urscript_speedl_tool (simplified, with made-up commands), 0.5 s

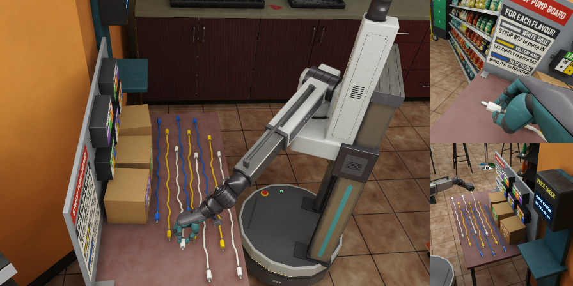R -42 1221 828, -16 94 -30, -99 -15 6, 11, tips 16 34 122, 23 60 122, 6 60 123, -8 29 65, -17 31 57. Base. Camera 2095, 4 66 75, 100 -6 0

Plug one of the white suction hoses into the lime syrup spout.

speedl(in_tool([-0.003, 0.026, -0.241, -0.17, -0.14, 0.47]), a=5)
rq_move(255)
set_thumb([0.001, 0.004, -0.003])
set_index([0.000, -0.005, -0.001])
set_middle([0.001, -0.004, -0.002])
set_ring([-0.001, 0.000, -0.002])
set_little([0.000, 0.000, 0.000])
set_base([0.000, 0.000, 0.000])
